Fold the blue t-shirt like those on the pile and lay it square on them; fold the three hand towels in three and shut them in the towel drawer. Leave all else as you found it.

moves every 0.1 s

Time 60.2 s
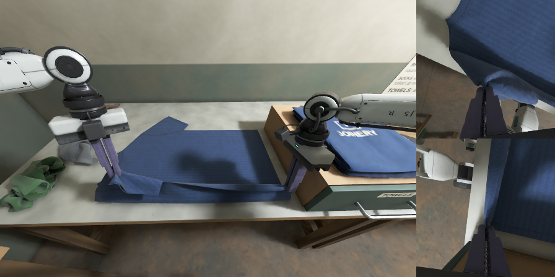C543 R568608300501597475499525597004e621523267 L437587299500597474582515555004e382520266 E500543

R501500485499500500500 L501500486500500500500 B515500501
R501500485 L501499486 B514500501
R501500485 L501499487 B514500501
R501500486 L501500488 B513500501
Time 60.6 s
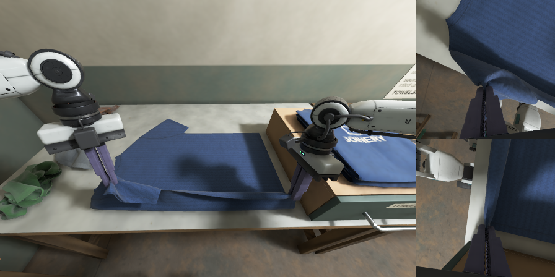C543 R569608293500597474499526597004e624524264 L438587293500597475582515555004e380521263 E500543

R501500487e505497492 L500500489 B512500501
R501500488 L500500489 B511500502
R500499489500501500500 L500500490500501500500 B511500501
R500500491 L501500492 B509500501
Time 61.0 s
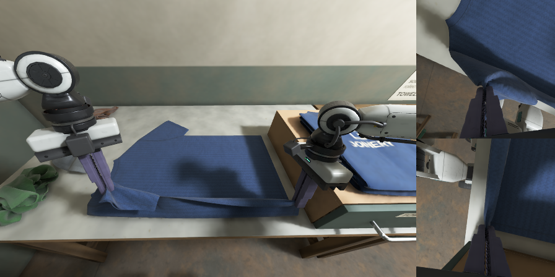C543 R569608288500597474500526597004e626523261 L438587289500597475583514554004e378521261 E500543

R501500492 L501500493 B508500501
R501500493 L501500493 B506500501
R500500494 L500500495 B505500500
R501500496 L501500497 B504500500
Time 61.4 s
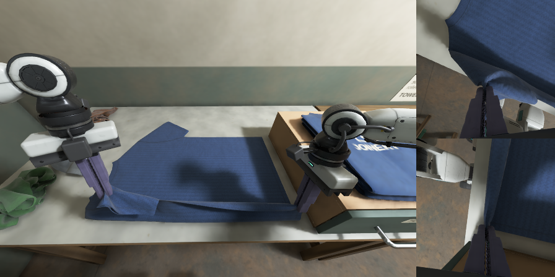C543 R569608285500597474500526597004e628524259 L438587286500597475583514554004e377522260 E500543

R501500497
L500500499
hold
hold
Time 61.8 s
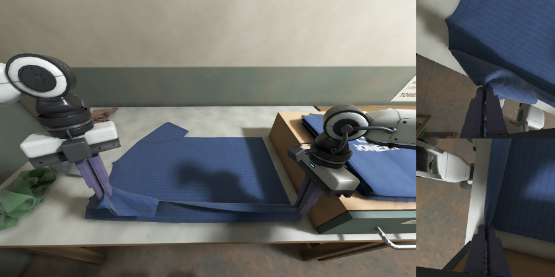C543 R569608285500597474500526597004e628524259 L438587286500597475583515554004e377522260 E500543

hold
hold
hold
hold
